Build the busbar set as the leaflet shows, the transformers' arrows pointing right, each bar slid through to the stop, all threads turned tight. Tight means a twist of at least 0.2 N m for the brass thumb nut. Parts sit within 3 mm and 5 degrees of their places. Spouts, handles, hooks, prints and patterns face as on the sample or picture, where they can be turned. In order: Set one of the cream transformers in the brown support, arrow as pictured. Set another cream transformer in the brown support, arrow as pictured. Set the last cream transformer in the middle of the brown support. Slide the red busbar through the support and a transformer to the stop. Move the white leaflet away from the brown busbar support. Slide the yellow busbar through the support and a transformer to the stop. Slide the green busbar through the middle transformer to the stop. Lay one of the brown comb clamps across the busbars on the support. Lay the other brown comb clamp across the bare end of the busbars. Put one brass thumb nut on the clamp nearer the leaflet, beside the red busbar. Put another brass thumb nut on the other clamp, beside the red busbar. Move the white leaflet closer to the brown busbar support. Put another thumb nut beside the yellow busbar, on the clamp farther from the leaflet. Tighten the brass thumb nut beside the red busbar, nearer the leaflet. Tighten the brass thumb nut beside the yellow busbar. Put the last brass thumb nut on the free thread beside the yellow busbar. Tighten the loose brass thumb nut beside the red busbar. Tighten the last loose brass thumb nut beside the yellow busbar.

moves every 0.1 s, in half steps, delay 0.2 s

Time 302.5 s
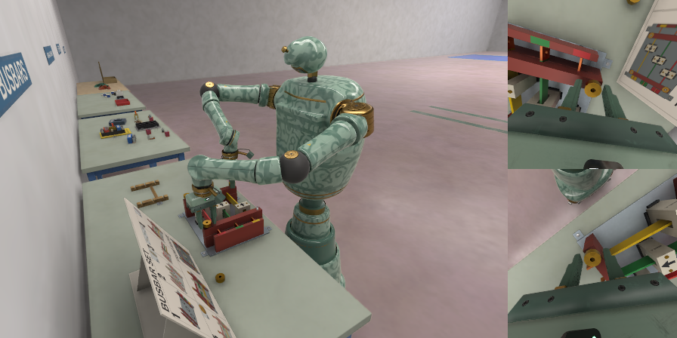C526 R472650518499600500536500407039e449558575 L457651447500600500428500430038e526590428

R501500502500438500500 L501500502500438500500
L501500502500478500500
R500498500502498499500
R500498500500500500482 L502498499500502500483
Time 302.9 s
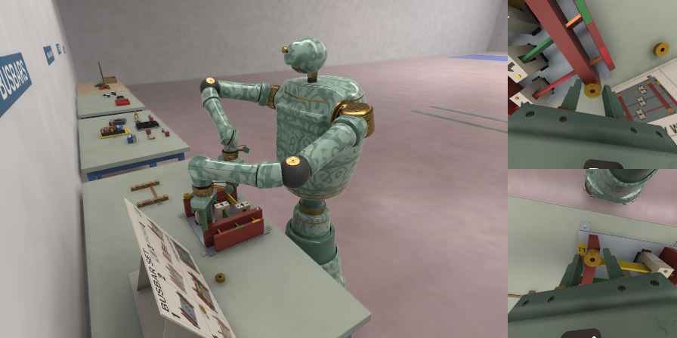C526 R472650518499600500581500442039e450555574 L457651447500600500479500402038e526592428

R502500499500500500500
R502500501
L501498502500500500500
R501500502500508500500 L501498502500508500500
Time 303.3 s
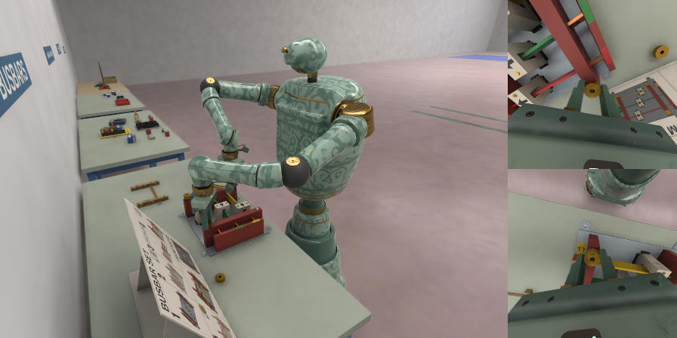C526 R472650518500600500582500442027e450555574 L457651447500600500479500402028e526592428

R501500502500546500492 L501498502500546500500
R502500501500588500500 L501498502500586500490
R502500501500606500500 L501498502500604500500
R502500501500608500500 L501498502500608500500
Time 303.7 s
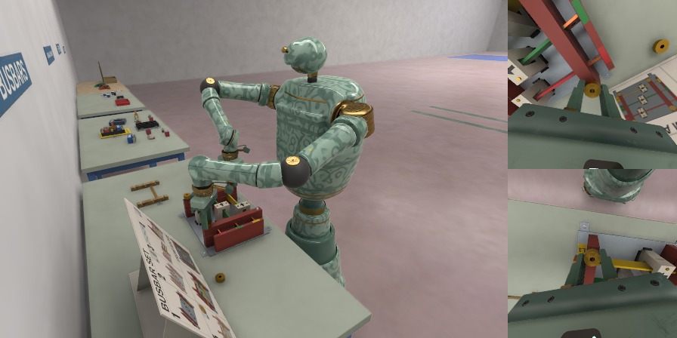C526 R472650518500600500565500424027e449557575 L457652447500600500456500410028e526590428

R502500501500608500500 L501498502500608500500
R502500501500608500500e497522511 L501498502500608500500
R502500501500608500500 L502498501500608500500
R502500499500608500500 L502498501500608500500
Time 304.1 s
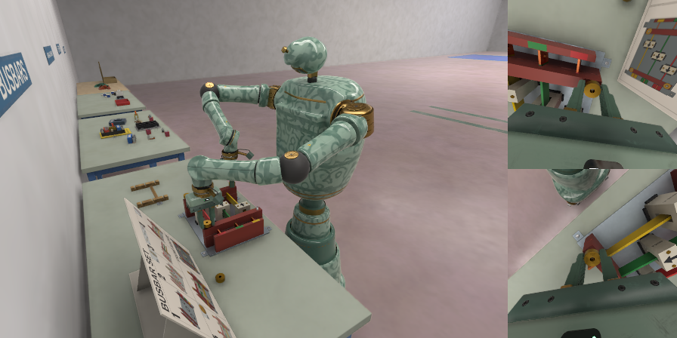C526 R472650518499600500488500401027e448563578 L457652447500600500404500471028e525586427

R502500499498608501500 L502498501500610500500
R502500499498608501500 L502498501500610500500
R502500499498610501500 L503498503500608500500
R502500499498608501500 L503498503500608500500
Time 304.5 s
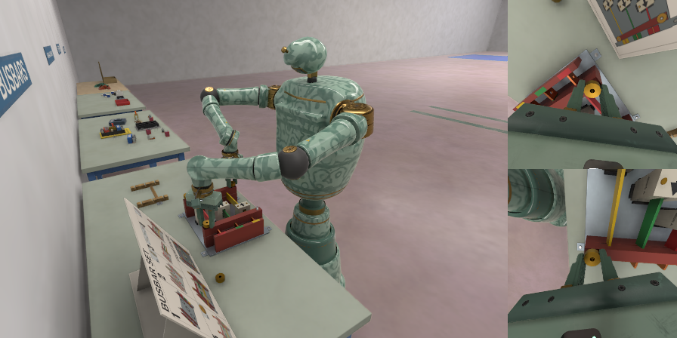C526 R472650518500600501419500442026e448569581 L457652447501600500415500552028e525582427

R502500499500608500500 L503498503500608500500
R502500499500608500500 L502498501500608500500
R500500500498608501500 L502498501500610500500
R500500500498608501500 L502498501500608500500
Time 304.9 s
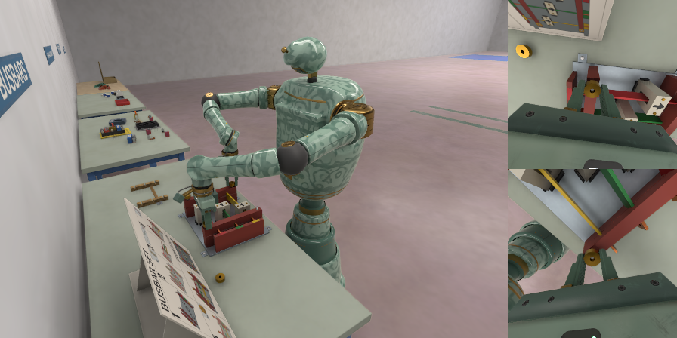C526 R472650518500600501402500522026e448576583 L457652447501600500480500598028e524579427

R500500500500608500500 L502498501500608500500
R500500500500608500500 L502498501500608500500
R500500500500608500500 L502498501500608500500
R500500500500610500500 L502498501500610500500
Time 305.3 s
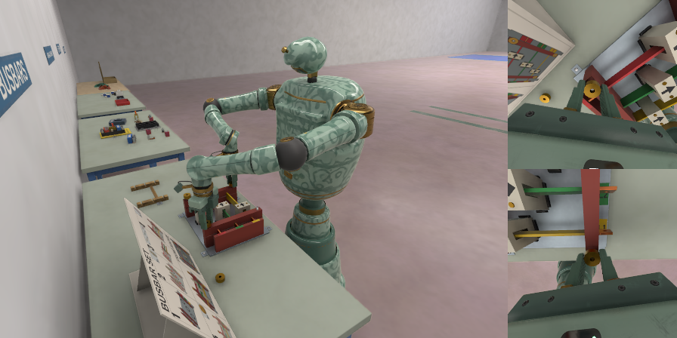C526 R473650518500600500450500586026e449583586 L457652447501600499560500580028e523576427

R500500500501608502500e507526504 L502498501500608500500
R500500500501608502500 L502498501500608500500
R500500500500608500500 L502498501500608500500
R500500500500608500500 L502498501500608500500
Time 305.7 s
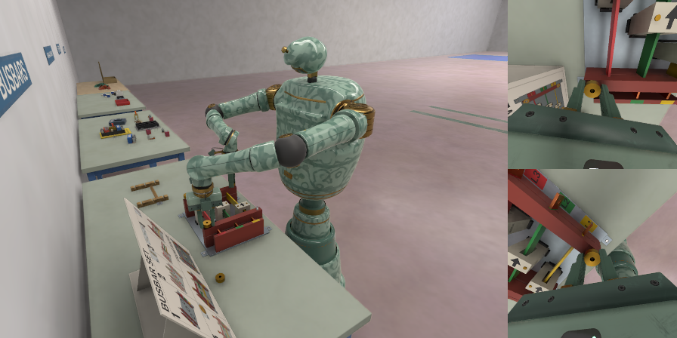C526 R473650518500600500530500595026e451590587 L457652447500600499600500510028e523574428

R500500500500608500500 L502498501500608500500
R500500500500608500500 L502498499500608500500
R500500500500608500500 L502498499500608500500
R501500502500600500500 L502498499500602500500
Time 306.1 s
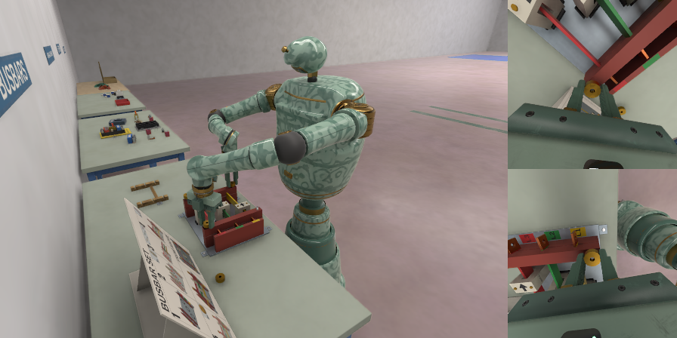C526 R473651518500600500591500542026e454598588 L457652447500600500574500433028e522572428

R502500501500562500500 L501498502500562500500
R502500501500520500500 L501498502500520500500
hold
R502500501500500500500
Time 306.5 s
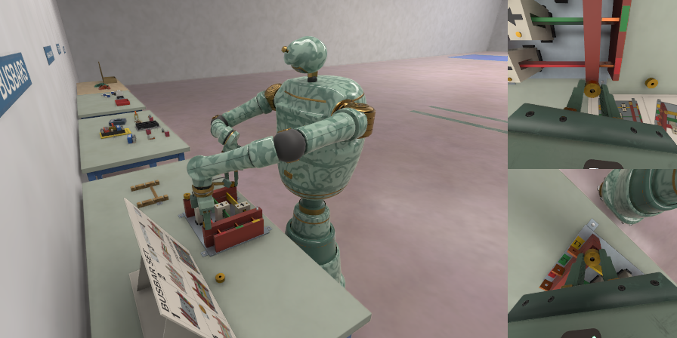C526 R472651518500600500599500484026e456602588 L457652447500600500525500403028e522571428

hold
R502500501500500500512 L500498500500500500511
hold
hold
hold
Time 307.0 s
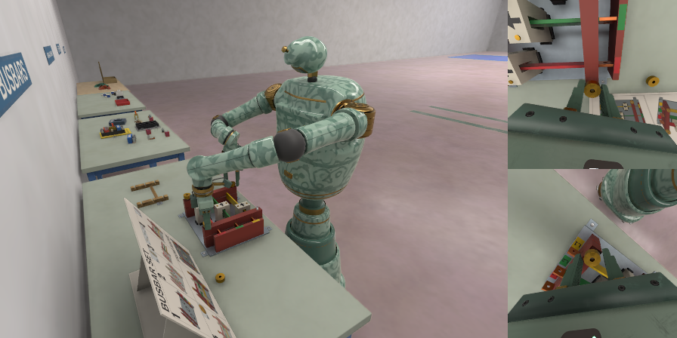C526 R473651519500600500599500484038e456602588 L457652447500600500524500403028e522571429

hold
R500498500
R500498500500492500500 L502500501500492500500
R500500500500454500500 L502500501500454500500e501508498
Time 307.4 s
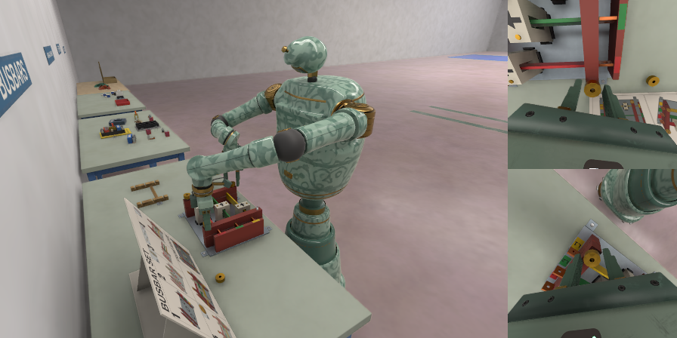C526 R473651518500600500599500484038e456602588 L457652447500600500525500403039e522571429

R500500500500412500500 L502500499500412500500
R500498500500394500500 L502498499500394500500
R500498500500392500500 L502498499500392500500
R502498501500392500500 L501500502500392500500
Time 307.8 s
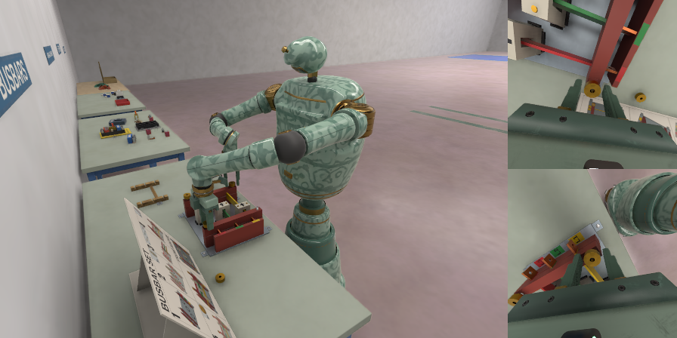C526 R472651518500600500592500539038e454597588 L457652447500600499572499431039e522573428

R502498501500392500500 L500500500500392500500
R500500500500392500500 L501498502500390500500
R500500500500392500500 L501498502500392500500
R502498501500392500500 L502500499500392500500e505516497
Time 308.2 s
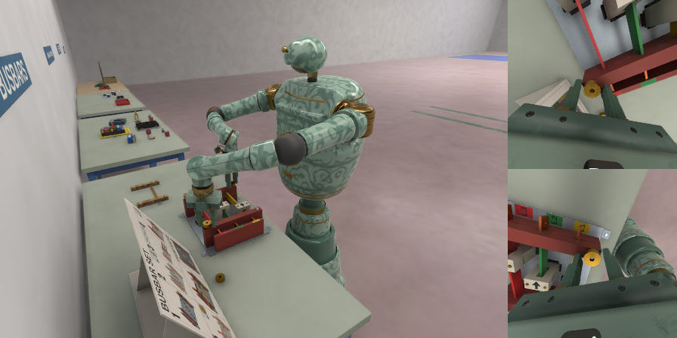C526 R472651518500600500534500594038e451590587 L457652447501600500600499507039e523574428

R502498501500392500500 L502500499500392500500
R500498500500392500500 L500500500500392500500
R500498500500392500500 L501500502500392500500
R500500500500392500500 L501498502500392500500
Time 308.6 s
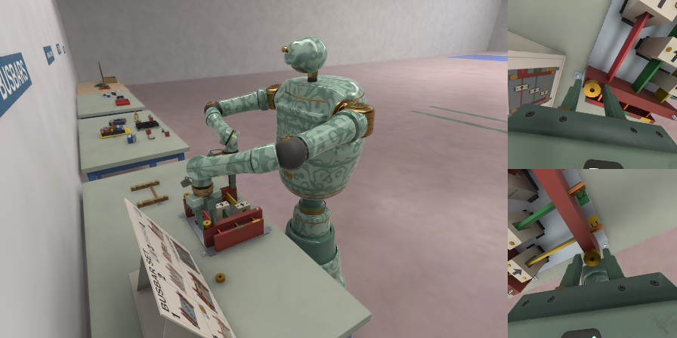C526 R473651518499600501453499588038e449582585 L457652447501600500562499578039e523577428

R500500500499392498500 L502498499500392500500
R500498500499392498500 L502500499498392501500
R502498501500392500500 L501500502498390501500
R502500501500392500500 L501498502500390500500
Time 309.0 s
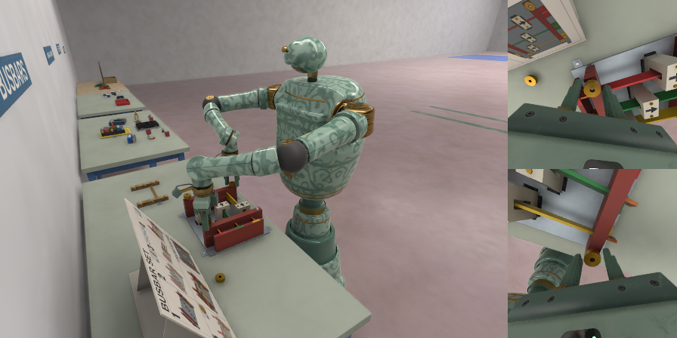C526 R472651518500600500403500525038e448576583 L457652447501600500484500599039e524579427

R500500500500392500500 L502498499500392500500
R500498500500392500500 L502500499500392500500
R501498502500392500500 L500500500500392500500e504522501
R501498502500392500500 L500500500500392500500
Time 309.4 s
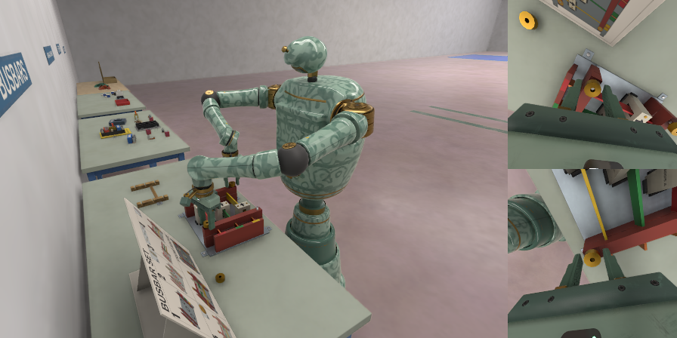C526 R472651518500600500417500445038e448569581 L457652447500600500416500554039e525582427

R502498499500392500500e502464483 L500498500500392500500
R502500499500392500500 L501498502500392500500
R500500500500392500500 L502500501500392500500
R501498502500392500500 L501500502500392500500
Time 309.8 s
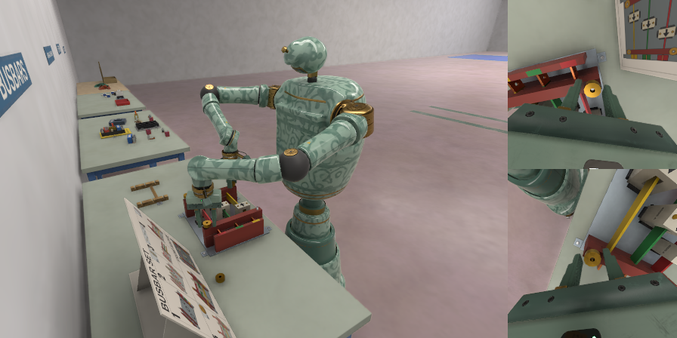C526 R472651518500600500485500401038e448562577 L457652447500600500403500474039e526587427

R502498501502392499500 L500498500500392500500
R502498499500392500500 L502498499499392498500
R500498500500400500500 L502500499500400500500
R501500502500438500500 L500500500500438500500
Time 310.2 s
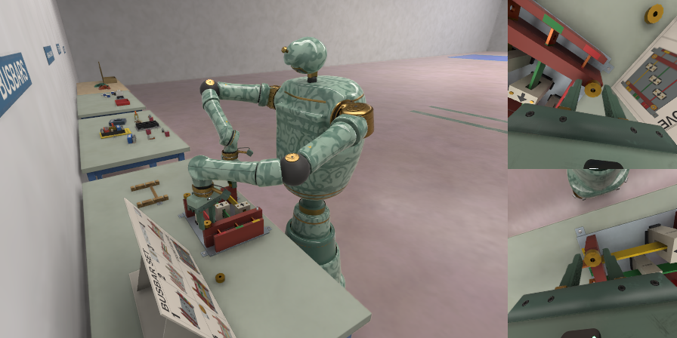C526 R472650518500600500563500422038e449556574 L457652447500600500454500411039e526590428

hold
R500500500500498500500 L501498502500498500500
R500498500500500500483 L501498502500500500483
R502498499
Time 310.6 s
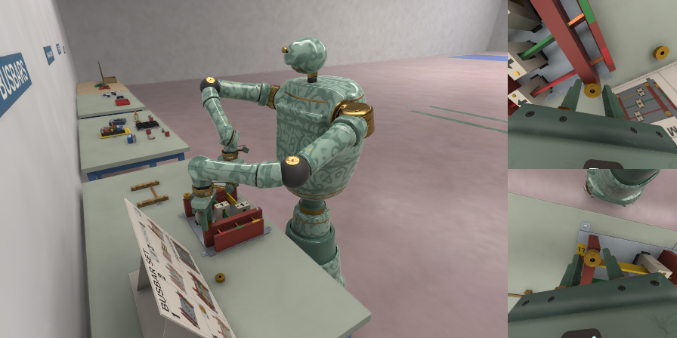C526 R472651518500600500582500442038e450555573 L457652447500600500480500402039e526591428

hold
L501500502500502500492
R500500500501508502500 L501500502500508500492
R500500500500544500500 L501500502500544500500
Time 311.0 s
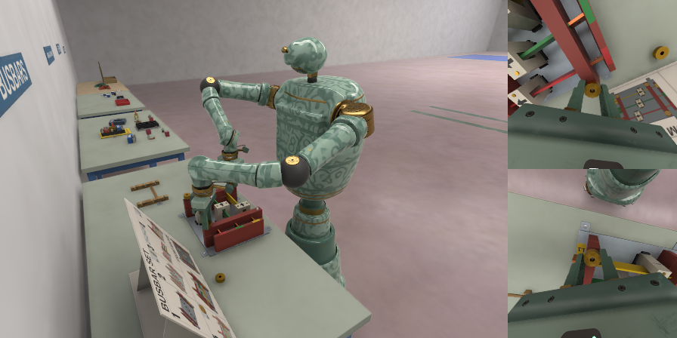C526 R472651518500600500582500442028e450555573 L457652447500600500480500402027e526591428

R500500500500584500490 L501500502500584500500
R500500500500600500500 L501500502500600500500
R500500500500602500500 L501500502500604500500
R500500500500604500500 L501500502500604500500
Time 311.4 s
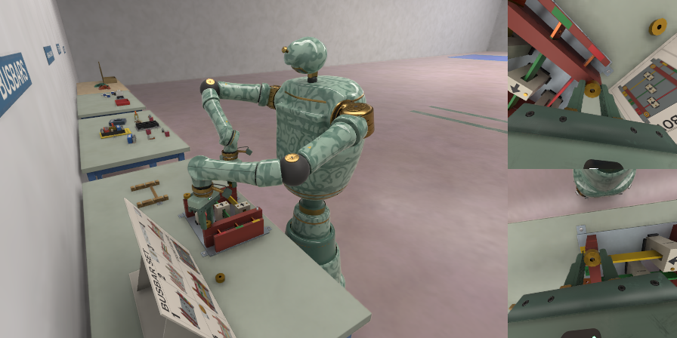C526 R472651518500600500541500409028e449558575 L457652447500600500433500426027e526589428

R500500500500604500500 L502500501500604500500
R500500500500602500500 L502500501500602500500
R501500502500602500500 L502500501500602500500
R501500502500604500500 L502500501500604500500
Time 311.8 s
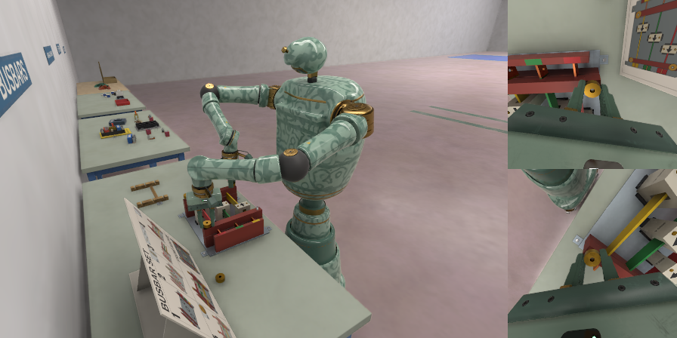C526 R472651518500600500464500407028e448564578 L457652447500600500400500496027e525585427

R501500502500604500500 L502500501500604500500
R501500502500604500500 L502500501500604500500
R501500502500604500500 L502500501500604500500
R501500502500604500500 L502500501500604500500
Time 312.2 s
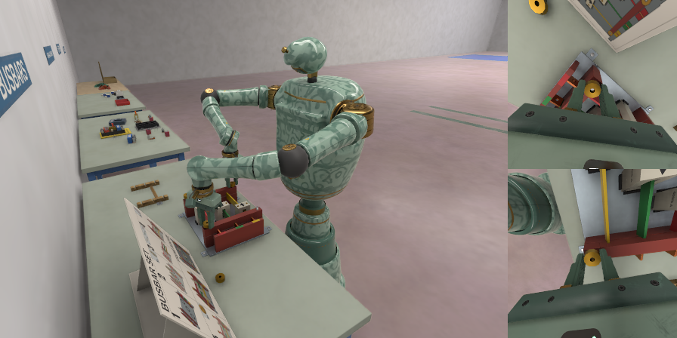C526 R472651518500600500408500460028e448570581 L457652447500600500427500568027e524581427

R500500500500602500500 L502500501500602500500
R502500499500602500500 L502500501500604500500
R502500499500604500500 L502500501500604500500
R502500499500604500500 L502500501500604500500
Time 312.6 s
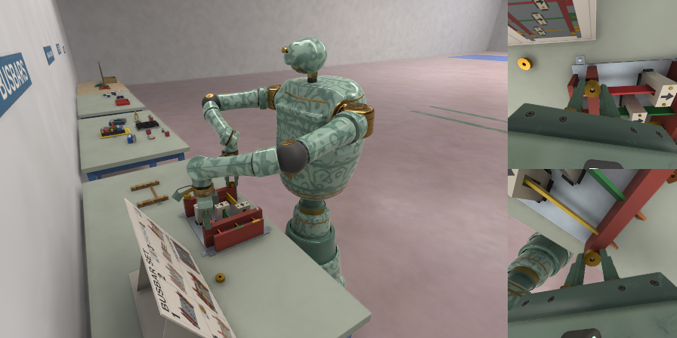C526 R472651518500600500407500537028e448577583 L457652447501600500498500600026e524579427

R502500499500604500500 L502500501500604500500
R502500499500604500500e504524507 L502500501500604500500
R502500499500602500500 L502500501500604500500
R502500499500602500500 L502500501500602500500
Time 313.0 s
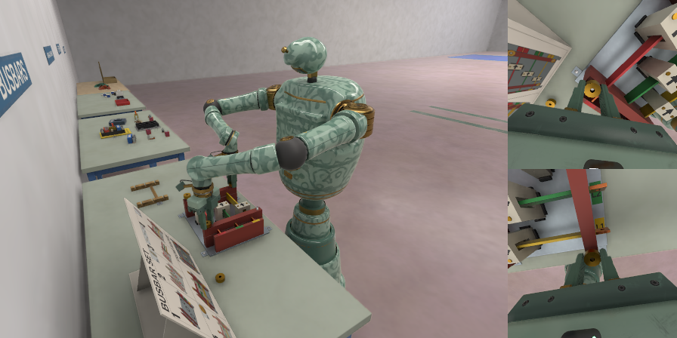C526 R472651518500600500463500593028e449583585 L457652447501600500570500571026e523576427

R502500499500604500500 L501500502500604500500
R502500499500604500500 L502500501500604500500
R502500499500604500500 L502500501500604500500
R502500499500602500500 L502500501500604500500
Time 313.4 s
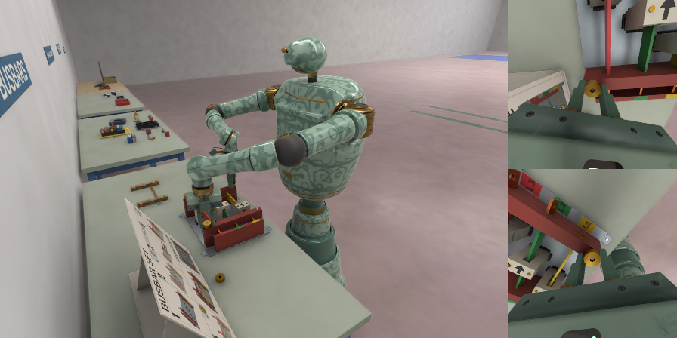C526 R472651518500600500540500592028e451590587 L457652447500600500600500500026e523574428

R502500499500602500500 L502500501500604500500
R502500499500604500500 L502500501500604500500
R500500500500598500500 L502500501500598500500
R502500499500560500500 L502500499500564500500
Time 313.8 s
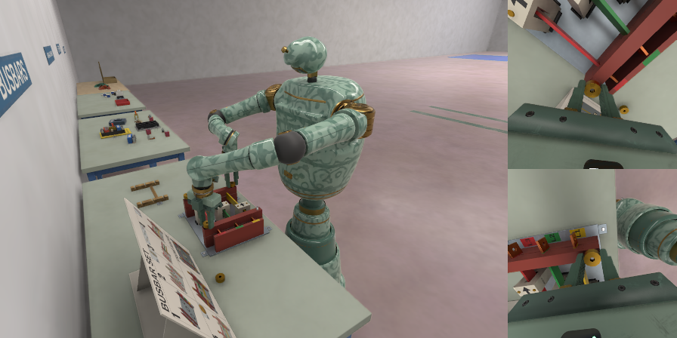C526 R472651518500600500593500536027e453597588 L457652447500600500572500430027e522572428

R502500499500522500500 L500500500500526500490
L500500500500508500490
L500500500500504500490
hold
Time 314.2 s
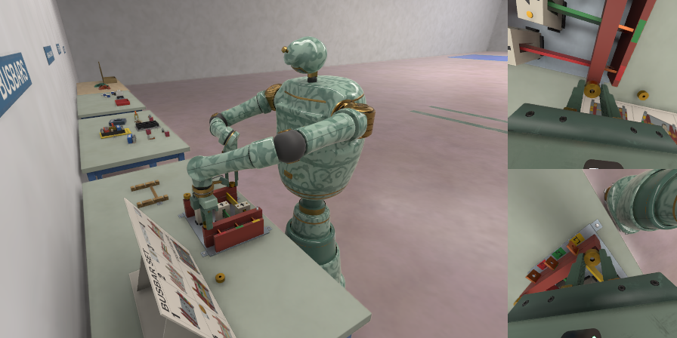C526 R472651518500600500599500512026e454599588 L457652447501600500550500414028e522572428

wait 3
R502500501500504500514 L500500500498504501514
hold
hold
R500498500
R500494500500498500500 L502492499500498500500
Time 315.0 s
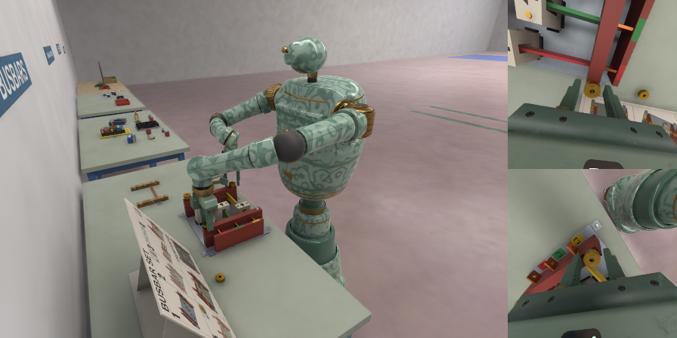C526 R473651518500600500599500510040e454600588 L457652447500600499549499413042e522572429

R500486500500492500500 L502484501500494500500
R500474500500486500500 L502470499500492500500
R502458499500482500500 L503452497502490499500
R492446494500478500500 L512450474502488499500
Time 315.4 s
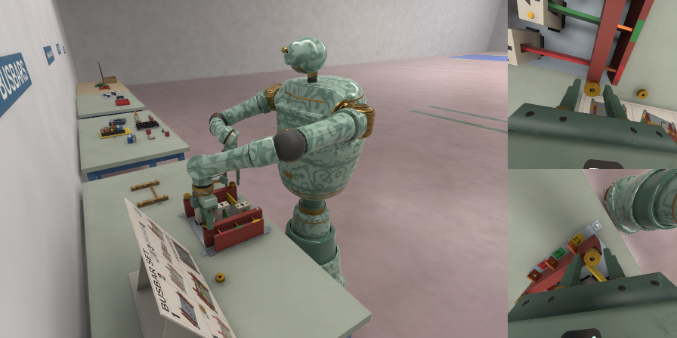C526 R473649518500600500599500514040e454597588 L457650447500600499551499414042e522569428

R475440484500472500500 L523466438500486500500
R455450473500468500506 L531486413500484500508e544498455
R440472462500466500500 L535500406500484500500
R428490457500466500500 L534512404499484498500
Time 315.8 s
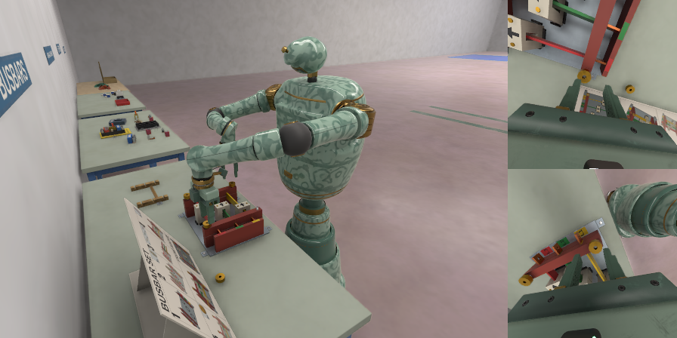C526 R469637516500600500594500533040e450588585 L460641438500600500560500420047e529565421

R425502458500466500500 L533524408499482498500
R425512458500466500500 L530542419500482500500
R426518456501466502500 L525560431498484501500
R428520455499466502500 L518570450498486501500
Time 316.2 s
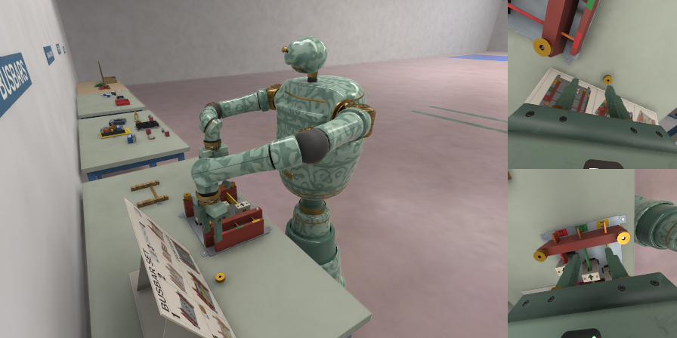C526 R453636507500600500583500556046e449583578 L467645417501600500570499429050e536569414

R431522458498466501500 L510566475498488501500
R436520463499470502500 L504552491500490500500
R447518471499476502500 L501534498500494500500
R461514477499482502500 L502518499
